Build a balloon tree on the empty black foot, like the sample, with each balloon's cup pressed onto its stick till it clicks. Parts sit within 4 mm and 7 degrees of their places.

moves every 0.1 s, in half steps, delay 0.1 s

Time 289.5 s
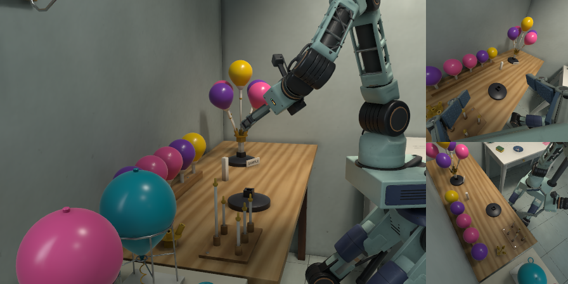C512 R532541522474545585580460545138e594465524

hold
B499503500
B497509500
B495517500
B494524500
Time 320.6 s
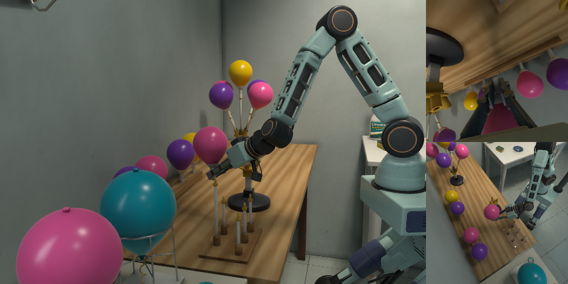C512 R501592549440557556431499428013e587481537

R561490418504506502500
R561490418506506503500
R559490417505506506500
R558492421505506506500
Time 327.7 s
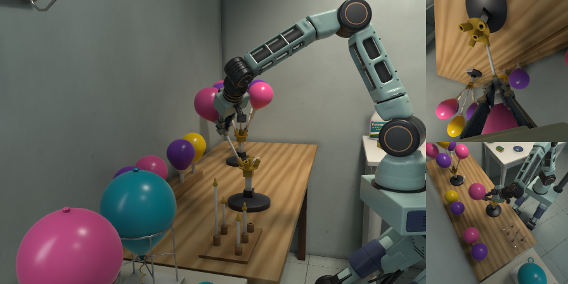C512 R506563584485569570418531452013e596477543

R504508499
R504508499
R504508499
R504510499
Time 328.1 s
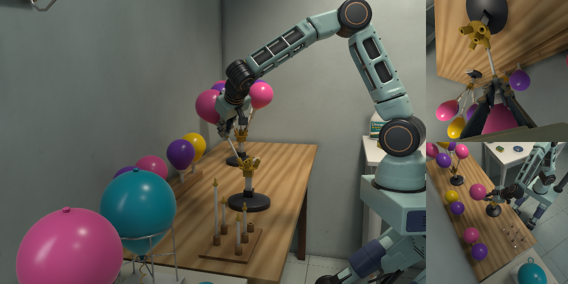C512 R507565583485569570418531452013e596477543

R503510497
R503508497
R503506500
hold
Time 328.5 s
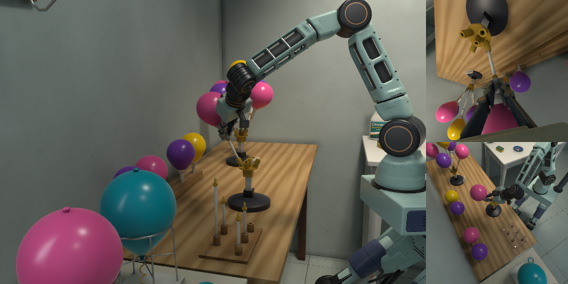C512 R507566583485569570418531452013e596478543

hold
hold
R501500499501502499526
hold
R500500500500500500500
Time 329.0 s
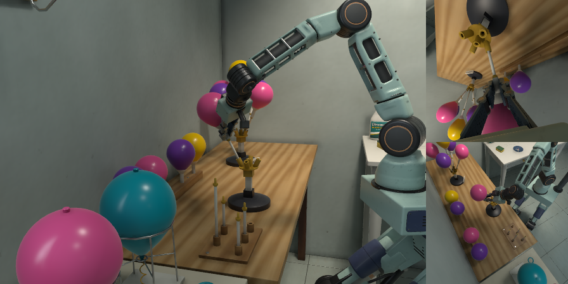C512 R508567583486569571418532453017e595478543

hold
hold
hold
R500494494
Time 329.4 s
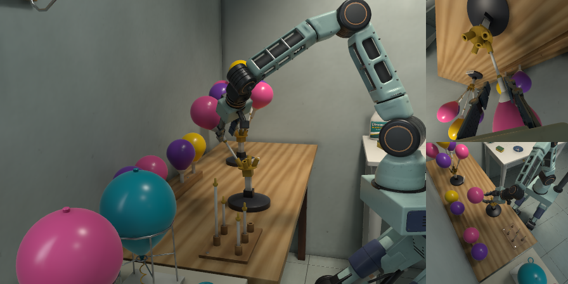C512 R508567583486569571418532452039e595478543

R504478478
R505468458500496503500
R504486442498488504500
R497518440495478507500
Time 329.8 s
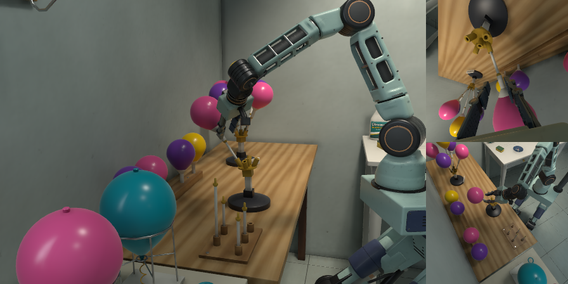C512 R508563578484569571418531452039e598476541

R489558456494472508500
R482586468494468511500
R473596470492466512500
R463590466491464511500
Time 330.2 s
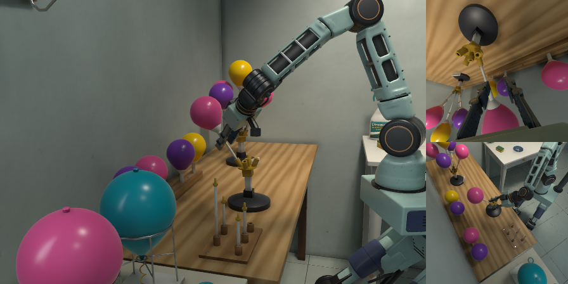C512 R506576567464570562429523433039e600475539

R450580462492464510500e460522533
R440568457494464511500e451530539
R432558454494464514500e449534538
R425548452494464514500e449540538
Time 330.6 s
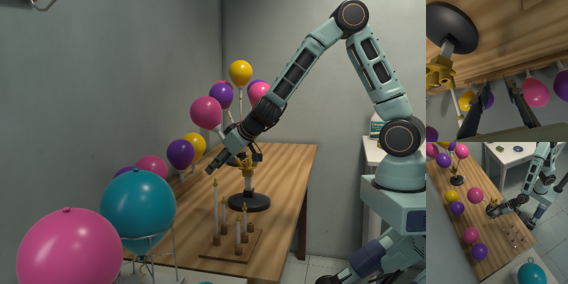C512 R495592559444569546448514416039e590481546

R419540452495464515500e450544543
R420532454495466515500e452550549
R419526455495466515500e455554552
R416524455495466515500e456562556
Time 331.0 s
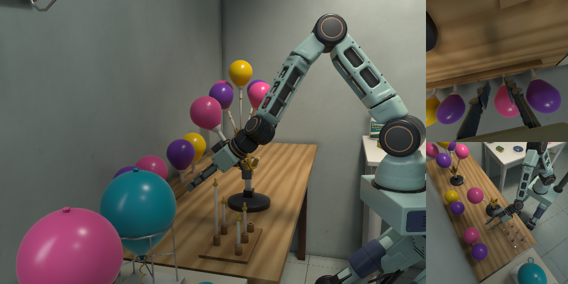C512 R480600549429564529467507406039e581489553

R417524456496466517500
R417524456496466517500
R417526456495464518500
R421524463495466518500e467598568
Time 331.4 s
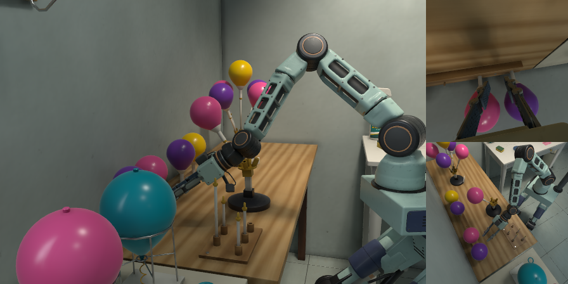C512 R462606539418557508492502400039e572503564

R429522472496472517500e474596561
R444516480498478513500
R469508493500488508500
R489500502
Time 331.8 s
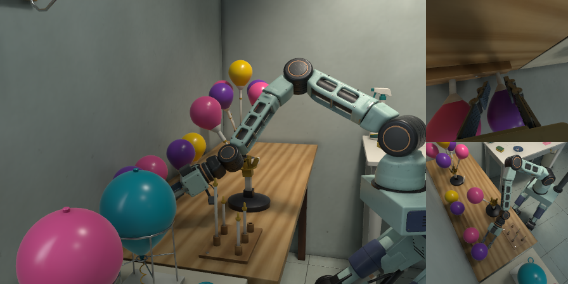C512 R447612531413548487514499401039e565522576

hold
hold
hold
hold
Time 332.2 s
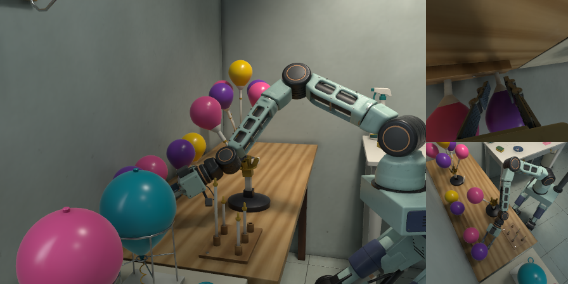C512 R447612532412547487514500401039e566523576

hold
R500498503
hold
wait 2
R478514493
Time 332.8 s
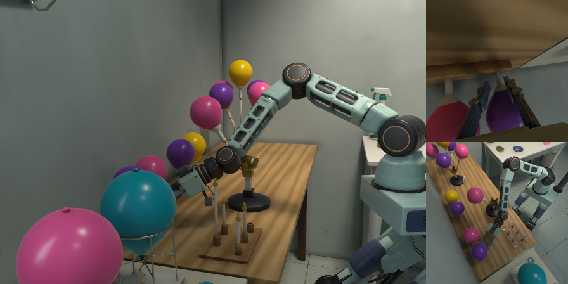C512 R447611532412546487514500401039e566523576

R457526485499498499500
R454530485
R465520494
R480510496
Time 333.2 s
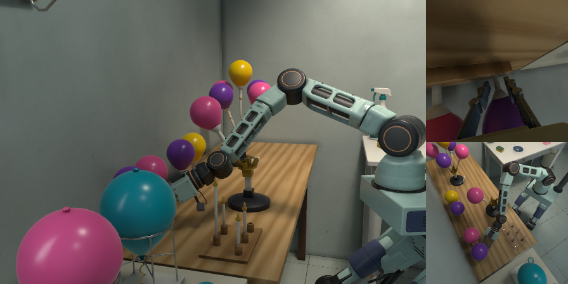C512 R439616530413547486515499401039e560529572

hold
hold
hold
hold
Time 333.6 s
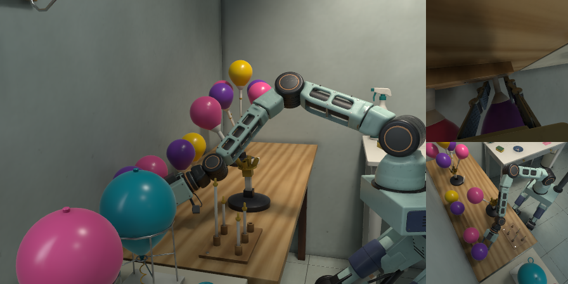C512 R437617530413547486515499401039e559530572

hold
R501502499
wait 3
R500500500500500500460
hold
hold
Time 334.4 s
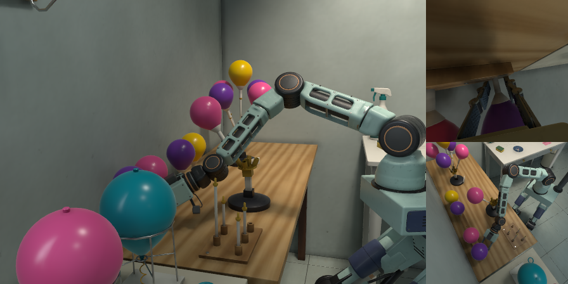C512 R437617529413547486515499401036e559530572

hold
hold
hold
hold
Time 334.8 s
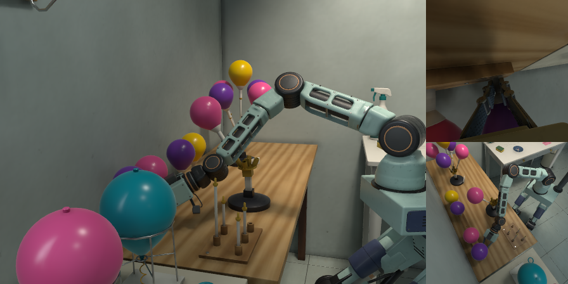C512 R437617530413547486515499401013e559530572

hold
R501486499
R501462499500498500500
R520446495500490500500
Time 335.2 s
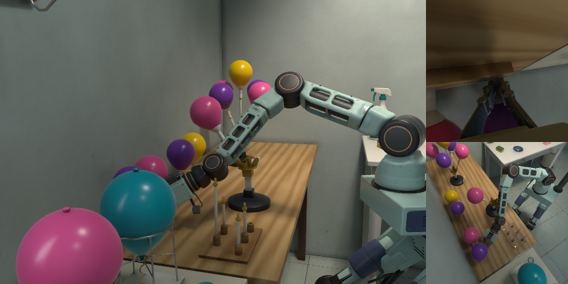C512 R437616530413547486515499401013e559529572

R551444491500480500500
R577456495499472501500e571484576
R590468492499468501500e578502586
R595474489500468500500e582508582
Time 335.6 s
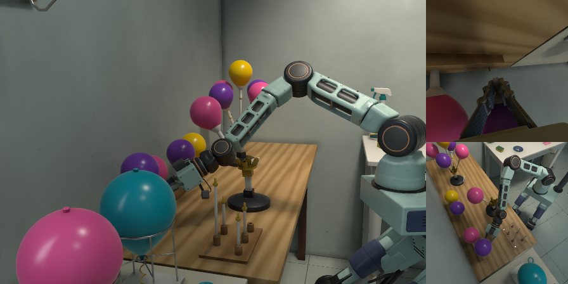C512 R449605528416547473530499405013e573521584

R598474487500468500500e584512575
R598474487499468501500e584514567
R596472486499470501500e582514558
R597470485500470500500
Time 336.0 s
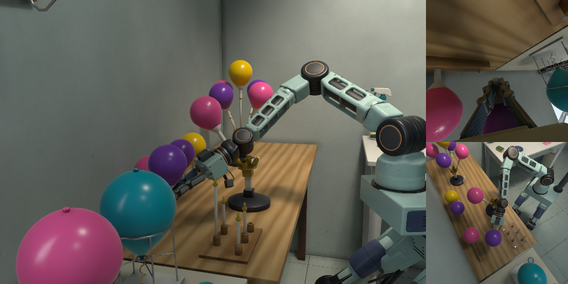C512 R468600525423546457548499412013e587522594

R596468484500470500500
R596470484500472500500
R593470483499474501500
R581480486499476501500
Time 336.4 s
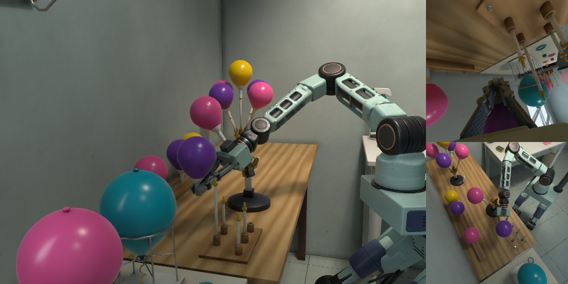C512 R491592521434547441567500426013e608525605

R567492488500480500500
R546500491499486499500e529512511
Re512506505
R506502500
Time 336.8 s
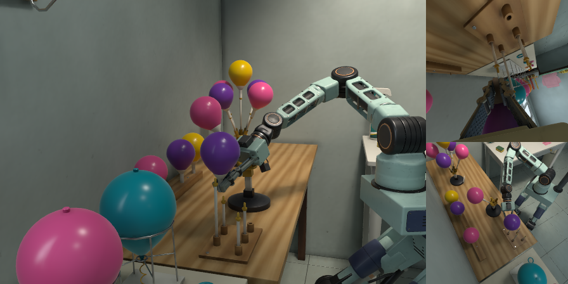C512 R504590518442546433576500435013e615527608

hold
hold
R499502499
R500504494
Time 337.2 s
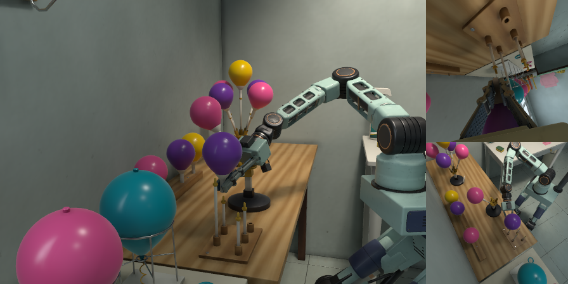C512 R504590518442546433576499435013e615528608

R502506490
R502508490
R502508496501500499500
R500510500
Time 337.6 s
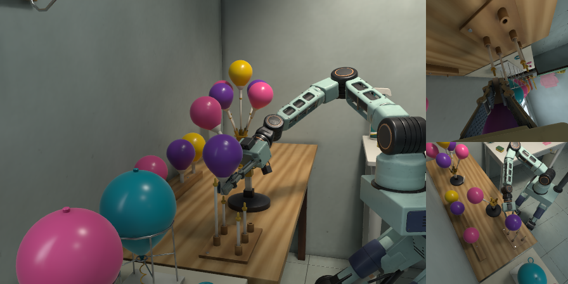C512 R504592517442547433576499435013e614527607

R500510500
R500510500
R500510500
R500512500
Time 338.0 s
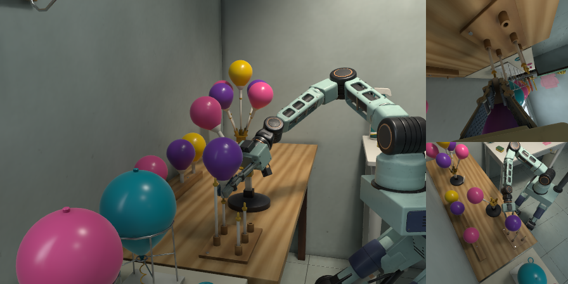C512 R504594517443547433576499435013e613529608

R500512500
R500510500
R500510500
R500512500
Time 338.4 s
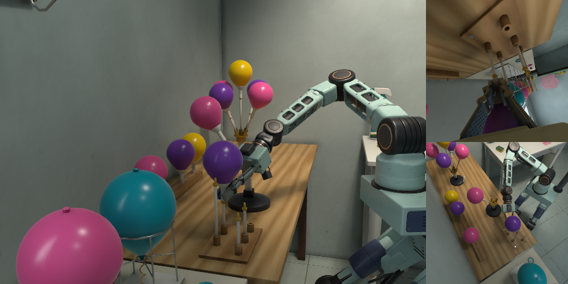C512 R504596517442547433576499435013e613530608

R500516500
R500520500
R500524500
R500528500
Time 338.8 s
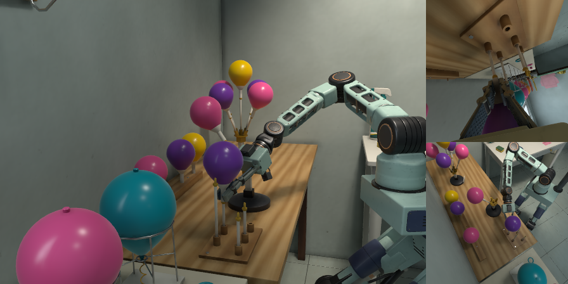C512 R504596517442545433576500435013e613532609

R500532500
R500536500
R497504500500500500500
R497504500502500496500
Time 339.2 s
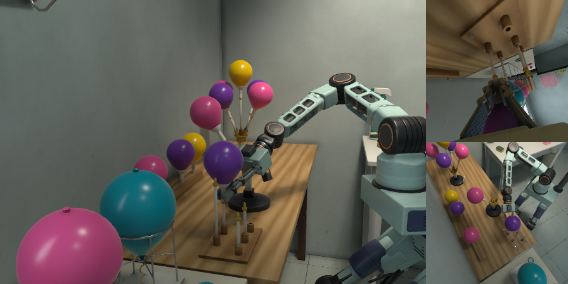C512 R505596517441544432576500435013e614533609

hold
hold
R500504500
hold
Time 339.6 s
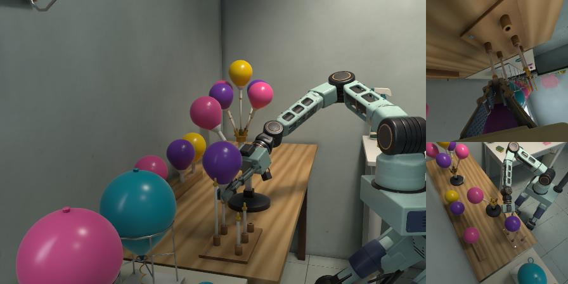C512 R504596517442546433576499435013e613531608

hold
R501488499501500499500
R501462499
R505436512497504500500
R511426530490512501500
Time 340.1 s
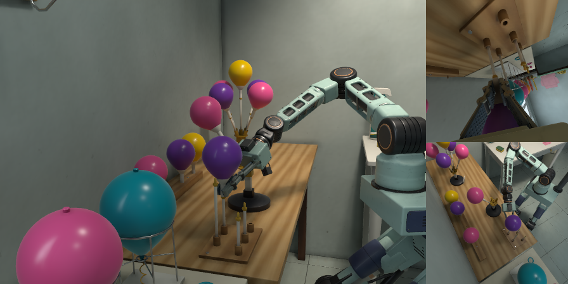C512 R505589518442546433575499434013e616526607

R517426552486518502500
R524432568483522502500
R527438578483524502500
R528442582483524502500
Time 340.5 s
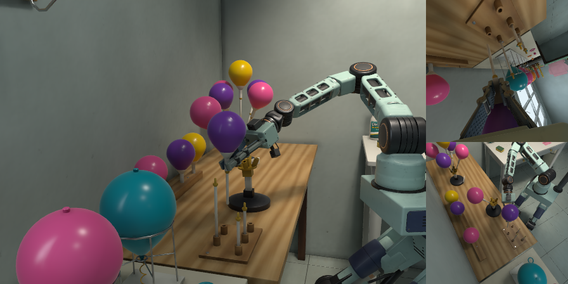C512 R510574531431539439563492423013e636524607

R528446582483522502500
R528448585483524499500
R528452588485524498500
R528456588486524499500
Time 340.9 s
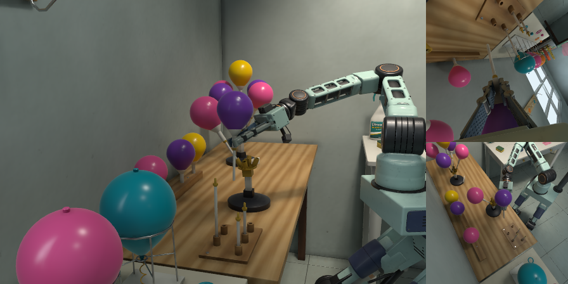C512 R515563547422533447550483415013e652525605

R528462591486524499500
R529466595486526496500
R526474595486524494500
R526480595488524492500
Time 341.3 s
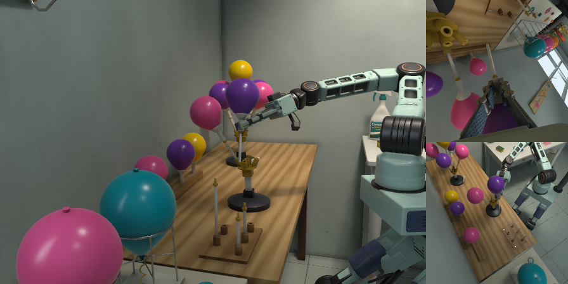C512 R522555570413530461531471409013e670524597

R528486599488524492500
R528492599488524492500
R525502599488524492500
R525510596489522491500
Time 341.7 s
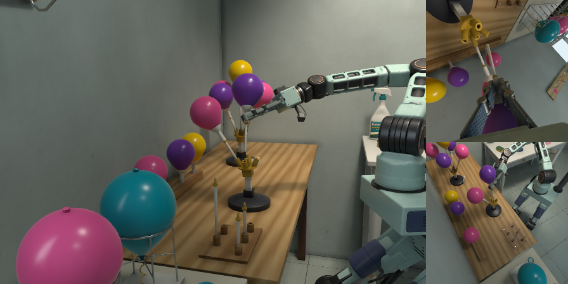C512 R528553589409532472515462409013e676522592

R522522575489520491500
R513534545490516492500
R507532523495512494500
R502516509
